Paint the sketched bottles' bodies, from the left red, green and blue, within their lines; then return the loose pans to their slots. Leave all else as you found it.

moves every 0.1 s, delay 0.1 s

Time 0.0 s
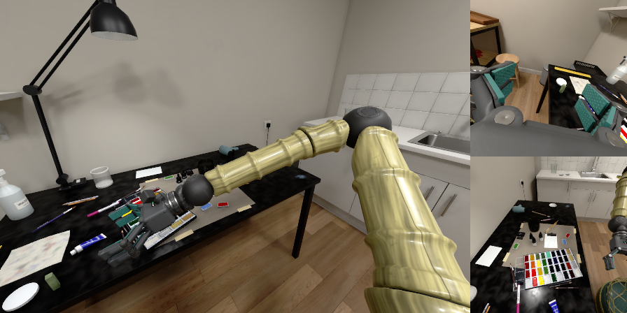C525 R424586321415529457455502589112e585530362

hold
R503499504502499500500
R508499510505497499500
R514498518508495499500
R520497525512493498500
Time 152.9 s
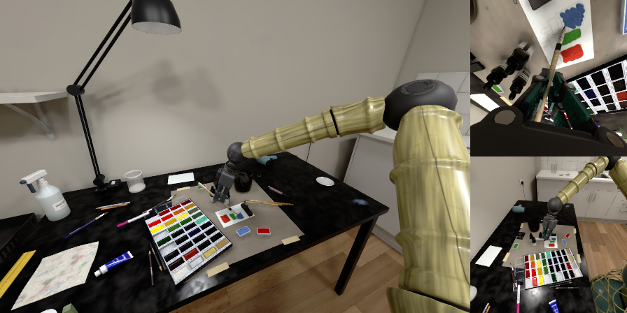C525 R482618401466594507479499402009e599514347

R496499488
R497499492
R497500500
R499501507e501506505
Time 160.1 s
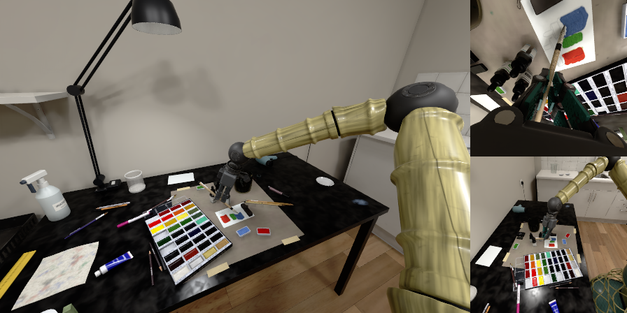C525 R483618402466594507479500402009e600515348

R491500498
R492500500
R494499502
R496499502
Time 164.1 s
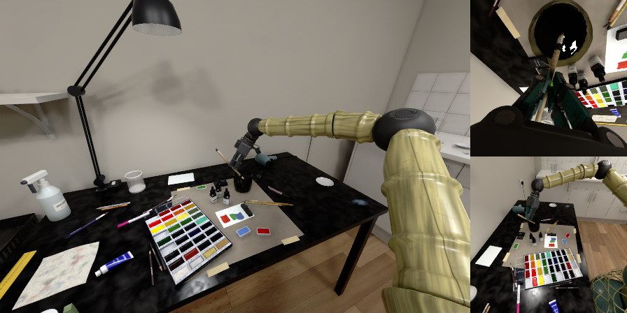C524 R498601448455589510479500402009e604530355

R498501490
R499498495
R502497510
R501495509
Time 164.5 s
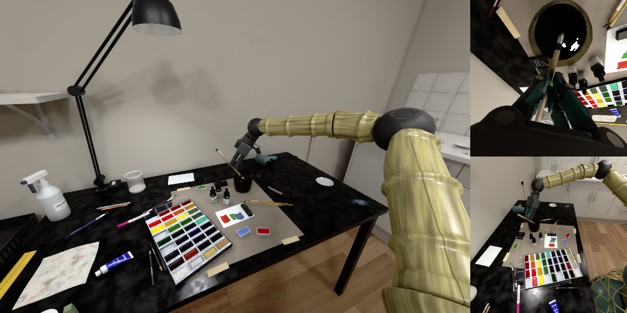C524 R498601448455589510479500402009e604529355

R499488497
R499478492e504494495
R501475496499501500500
R509470503496504499500
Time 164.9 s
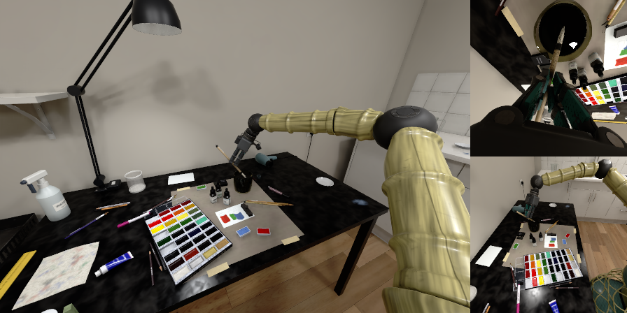C524 R498595448455589510479500402009e604528354

R516463505493507497500
R522462505491511496500
R526469506489513495500
R530479508488513494500e492492499
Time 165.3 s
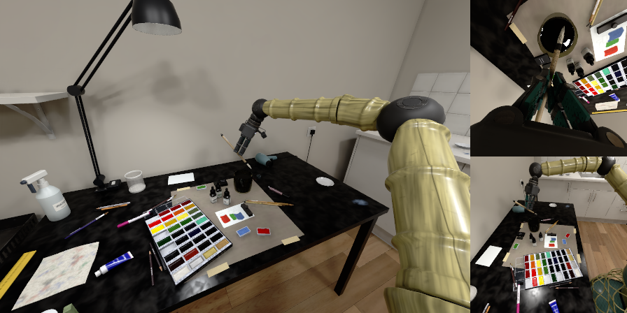C525 R506581450459591506466491406009e602522352

R531485508488514494500
R530490508489514493500
R530492508490514493500
R530496508490514493500
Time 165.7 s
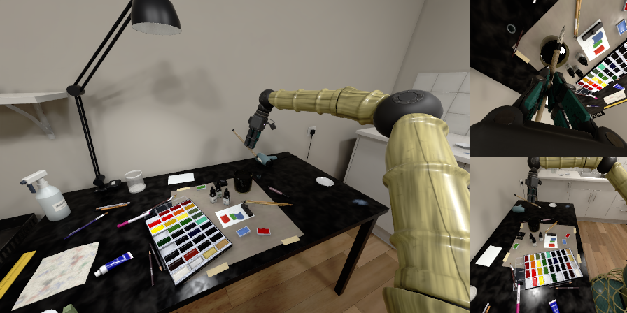C525 R518575453466594498450480416009e598519351

R531500508490515492500
R530502508490515492500
R529504508491514492500e490505507
R530507507491514492500
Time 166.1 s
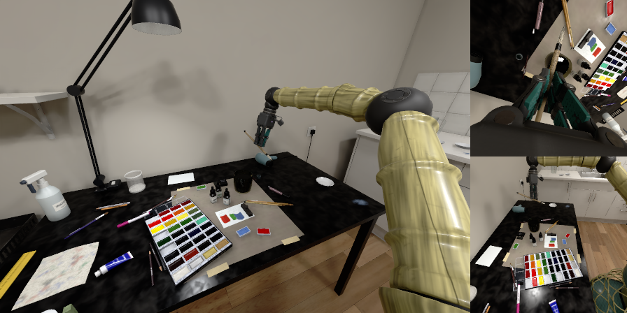C525 R533574457476596489429475435009e594518352

R530511508491515491500
R530513508492515491500
R529515507492514490500
R530519507492514490500
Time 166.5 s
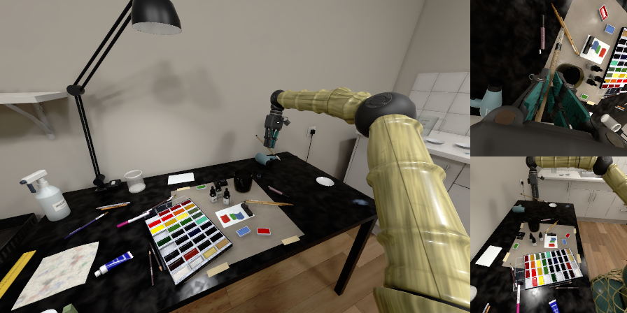C525 R546579460484597481414477455009e590521356

R529524508493514490500
R529531508494514490500
R529536507494514490500e493523514
R527542507495513490500e495526514
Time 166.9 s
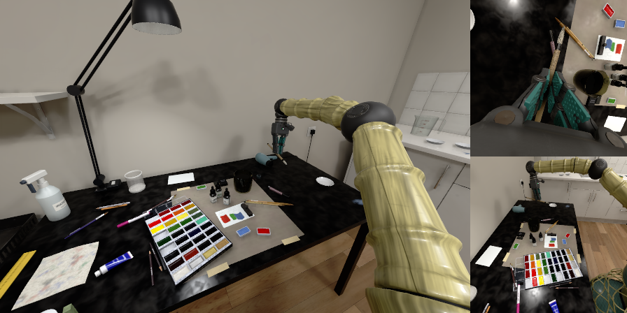C525 R559590464493596473404487477009e585526361

R524547506495511491500
R519549505497508493500
R513549503498506495500
R508545502499504496500
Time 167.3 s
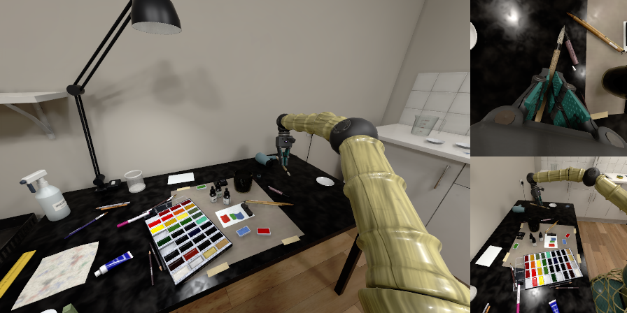C525 R568608466499594467400496491009e583538366

R505538501500503497500
R502527500500501499500
R501517500
R500509500
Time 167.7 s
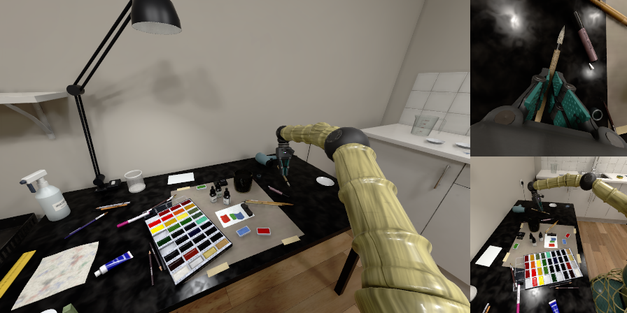C525 R571626467502594466400500495009e582545369

R499505499
R499502499
hold
hold
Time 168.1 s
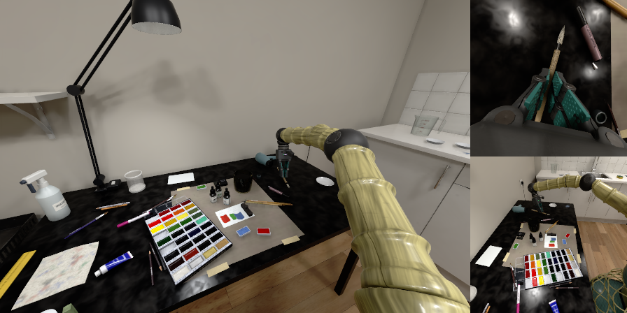C525 R571628467502594466400500495009e582547370

R499505499e503504501
R500510499500501500500
R500511499
R500508499
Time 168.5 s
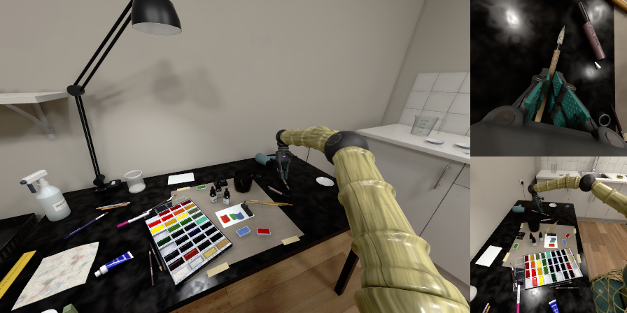C525 R571631467501594466400500496009e582548370

R500505499
R500503499500500500510
R500502499500500500509
hold
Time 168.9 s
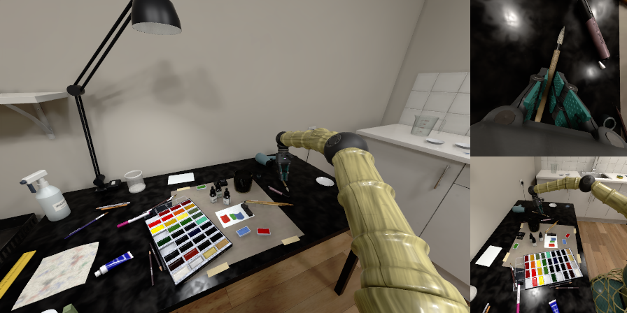C525 R571633466501594466400500496014e583550370

R499499499500500500497
R499499500
hold
hold
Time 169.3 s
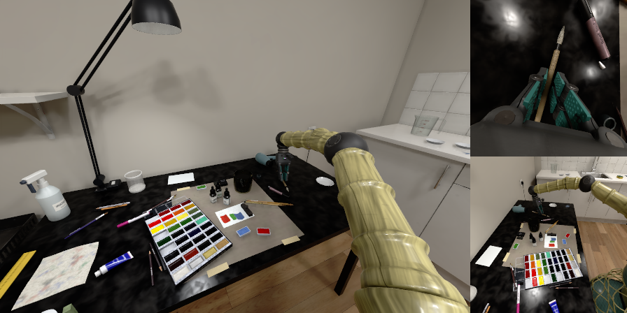C525 R571634466501594466400500496016e583550370

hold
R500493499
R500488499500500499503
R499487499
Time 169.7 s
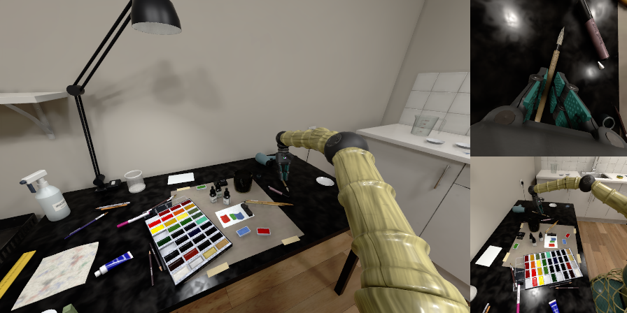C525 R571632466501594466400500496016e583549370

R499490500500500500481
R501496500
R503501500501500500500
R503503500
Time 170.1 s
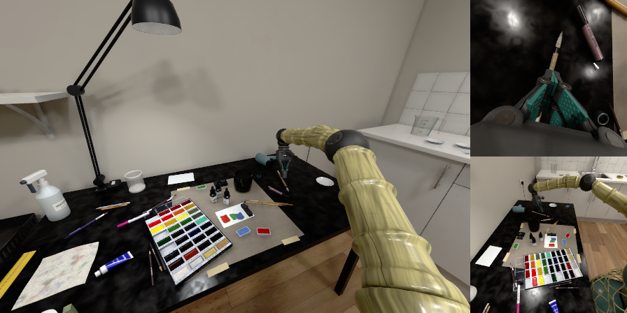C525 R571629466501594466400500496000e582547370

R502502499
R501503499
R500503500
R500504500
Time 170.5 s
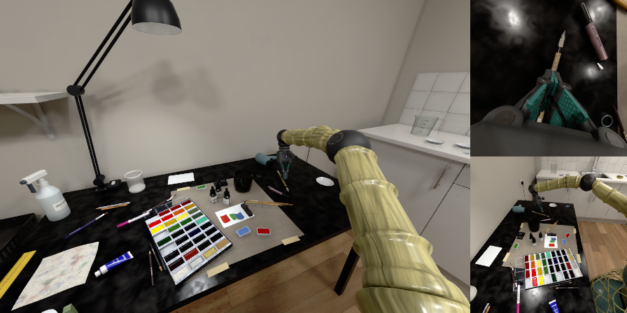C525 R572631466501594466400500496000e583547370

R500503499
R502502499
R505502500
R505502500
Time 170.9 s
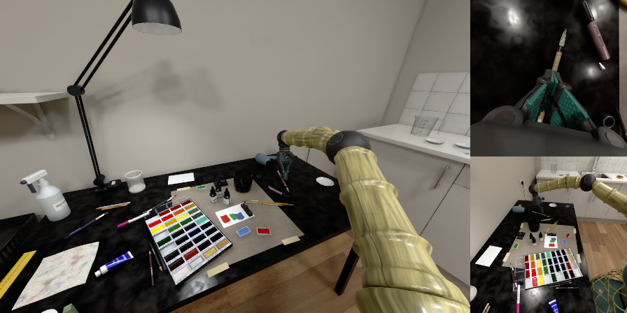C525 R573631467501594467400500496000e584548370

hold
R500498499
R499494500499500499540
R498488503500500500540
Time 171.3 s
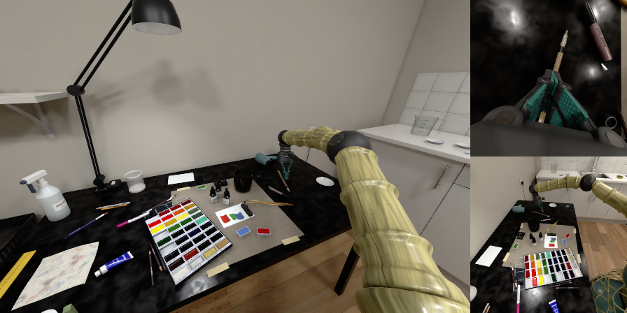C525 R574631466501594466400500496000e584548369

R496483506500500500540
R496477508500500500538
R495475509
R495479507
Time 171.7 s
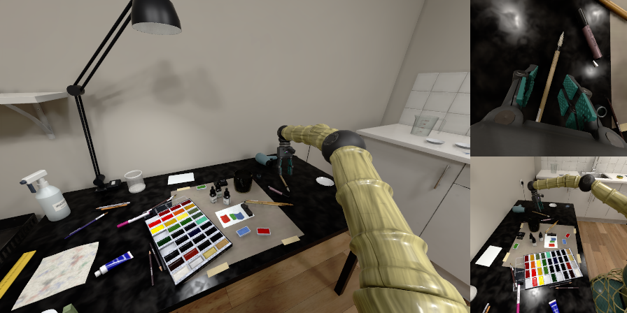C525 R573625469501594466400500496050e580548370

R497486505
R498492503
R499495502
R499497500
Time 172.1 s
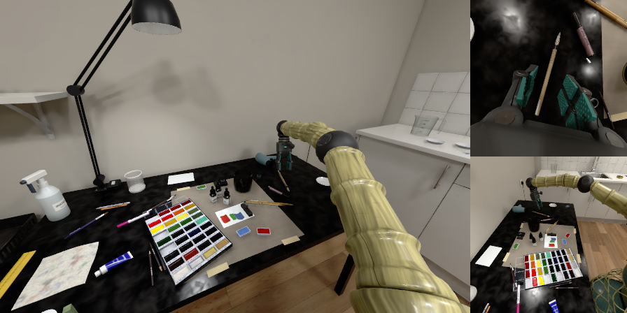C525 R571618471501594466400500496050e576549372

hold
hold
R500499500
hold
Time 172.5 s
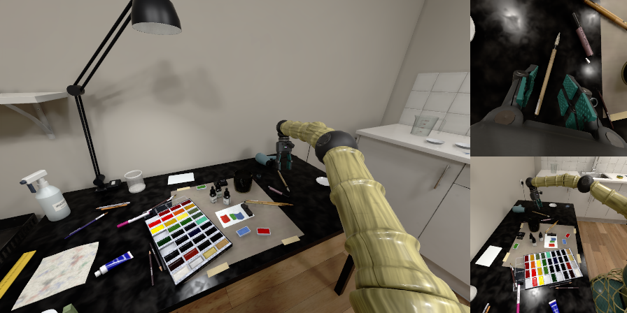C525 R571618472502594466400500496050e576549372

hold
R498500496503498500500
R496500492506496501500e524475486
R494497485510494502500e537463477
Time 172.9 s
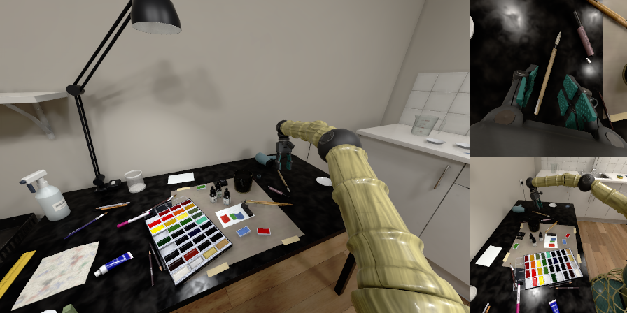C525 R571618471502595469400500494050e577547371

R491498480513492502500e543458470
R489499476515490502500
R488499474515489502494
R488499473515488502500
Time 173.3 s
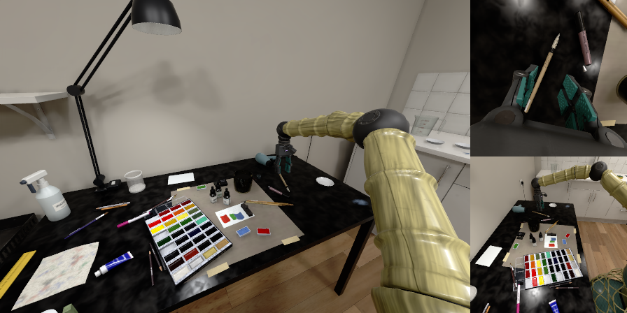C525 R568618464502599485401500484050e594531360

R487499472514487501500
R486500470514487501500
R485500469513487500500e530484470
R486500467512486499500
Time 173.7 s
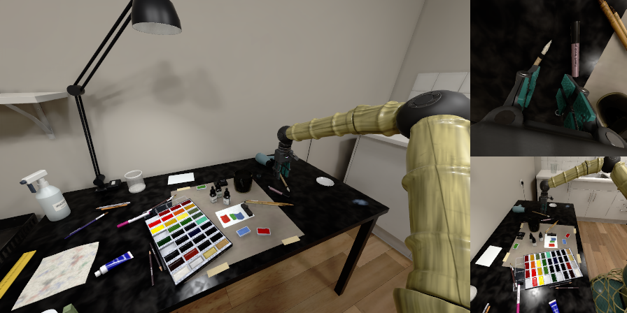C525 R561619450501599510407505464044e609519346

R485500466511485498500
R484501464511485497500
R483501462510484496500e513485477
R482501461508483495500e511487480
